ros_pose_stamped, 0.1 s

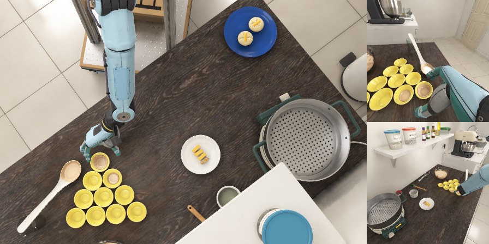R 844 95 90, 53 15 -84, 28 -96 0, 86, tips 15 -4 124, 24 97 126, 6 97 125, -10 40 66, -21 39 60. Camera 859 407 1434, -12 -4 -99, -14 99 -2
pose: {position: {x: 0.8435, y: 0.0950, z: 0.0904}, orientation: {x: -0.949, y: -0.133, z: -0.284, w: 0.040}}
gripper: {position: 0.0858}
thumb: {thumb_x: 0.0150, thumb_y: -0.0036, thumb_z: 0.1242}
index: {index_x: 0.0238, index_y: 0.0972, index_z: 0.1257}
middle: {middle_x: 0.0061, middle_y: 0.0972, middle_z: 0.1253}
ring: {ring_x: -0.0098, ring_y: 0.0401, ring_z: 0.0661}
little: {little_x: -0.0215, little_y: 0.0391, little_z: 0.0597}

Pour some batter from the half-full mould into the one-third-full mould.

pose: {position: {x: 0.8475, y: 0.0876, z: 0.0812}, orientation: {x: -0.949, y: -0.133, z: -0.284, w: 0.040}}
gripper: {position: 0.0839}
thumb: {thumb_x: 0.0151, thumb_y: -0.0031, thumb_z: 0.1244}
index: {index_x: 0.0238, index_y: 0.0962, index_z: 0.1257}
middle: {middle_x: 0.0061, middle_y: 0.0971, middle_z: 0.1253}
ring: {ring_x: -0.0099, ring_y: 0.0400, ring_z: 0.0663}
little: {little_x: -0.0213, little_y: 0.0391, little_z: 0.0599}
